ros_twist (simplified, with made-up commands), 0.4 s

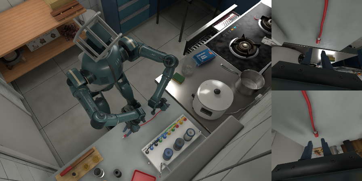R 424 -138 51, -2 -64 -77, 100 -3 0, 29. L 441 243 65, 4 65 -76, -100 7 1, 29. Base. Camera 839 -303 1424, -41 28 -87, 63 78 -5

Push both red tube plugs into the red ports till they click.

right_twist: {linear: {x: 0.000, y: -0.002, z: -0.009}, angular: {x: 0.00, y: 0.00, z: 0.00}}
right_gripper: {position: 0.030}
left_twist: {linear: {x: 0.001, y: -0.002, z: -0.041}, angular: {x: 0.00, y: 0.00, z: 0.00}}
left_gripper: {position: 0.029}
cmd_vel: {linear: {x: 0.000, y: 0.000}, angular: {z: 0.000}}
